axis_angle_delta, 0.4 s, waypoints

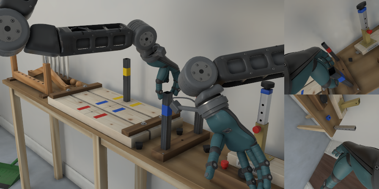R -235 -246 197, -76 -11 -64, 45 -79 -41, 96, tips 15 -12 123, 21 106 124, 4 106 125, -13 107 122. L 164 -32 226, -1 0 -100, -85 52 0, 46, tips 15 -17 124, 24 -78 125, 6 -78 125, -10 -40 66. Base. Camera -816 -216 565, 91 25 -33, 27 -96 1

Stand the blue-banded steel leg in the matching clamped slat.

right position: 0.0 0.0 0.0; thumb: 0.0 0.0 0.0; index: 0.0 0.0 0.0
left position: 0.0 0.0 -1.7; rotation: -0.85 -0.51 0.14 0.1; gripper: 4.2; thumb: 0.0 0.0 0.0; index: 0.0 0.2 0.0; middle: 0.0 0.2 -0.1; ring: 0.0 0.0 0.0
base: 0.0 0.0 0.0
